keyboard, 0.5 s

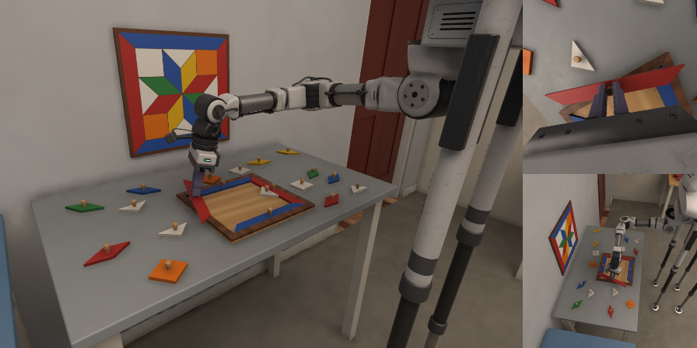R -167 365 756, -20 98 -8, -38 0 93, 12. Base. Camera 449, 1 38 92, 100 -3 0

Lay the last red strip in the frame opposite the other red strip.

> d30 f26 w10 q14 x12
